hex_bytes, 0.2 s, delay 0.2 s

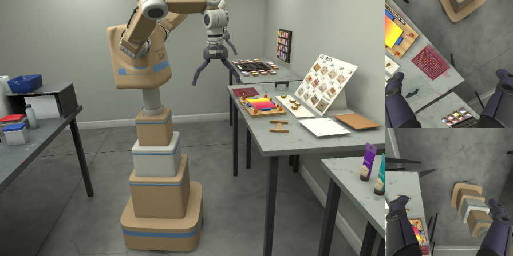R 77 282 1083, -1 100 0, -100 -1 -1, 126, tips 0 -87 138, 0 87 138. L 188 304 1906, 0 100 0, -81 0 59, 126, tips 0 96 131, 0 -94 133. Base. Camera 1412, -2 40 92, 100 6 0

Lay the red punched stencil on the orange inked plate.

7F27FB7FE8008008000008008008008008008007F98048058008008000008008008008008008008B97AE806
